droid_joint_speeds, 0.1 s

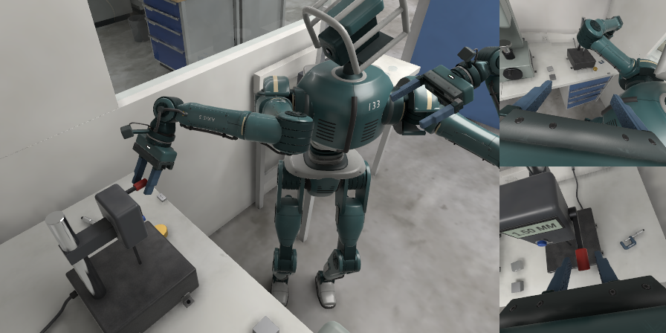R joints 111 -10 83 119 98 76 -70, 336 -563 298, 40 -39 -83, -70 -72 0, 44. L joints 80 39 -10 133 -67 89 26, 260 92 478, 23 -85 -47, -97 -26 -1, 110. Torso joints 456. Camera 965 -285 933, -74 0 -67, 0 100 0

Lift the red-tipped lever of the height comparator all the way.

[0.01, 0.00, -0.01, 0.00, -0.01, 0.01, 0.00, 0.96, 0.00, 0.00, 0.01, 0.00, 0.00, 0.00, 0.00, 0.00, 0.000]
